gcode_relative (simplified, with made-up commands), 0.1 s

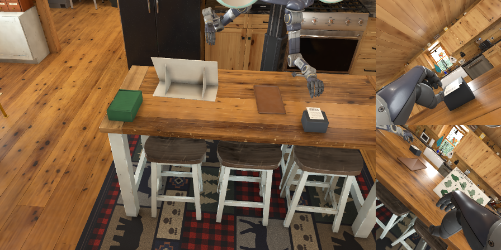R 430 -233 168, 17 19 -97, 64 73 26, 52, tips 14 14 125, 21 80 126, 4 80 126, -13 81 122, -28 83 109. L 526 626 117, 63 48 -61, -48 -38 -79, 13, tips 16 -35 122, 21 -62 124, 4 -64 124, -13 -65 121, -28 -67 109. Base. Camera 2181 1186 1170, -56 -54 -62, -69 73 -2

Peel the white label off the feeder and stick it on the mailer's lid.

T1 G91 G1 X0.0 Y0.0 Z0.0 A0.0 B0.0 C0.0 S52.1
T2 G91 G1 X2.5 Y1.2 Z-3.4 A1.2 B-1.6 C0.1 S11.9
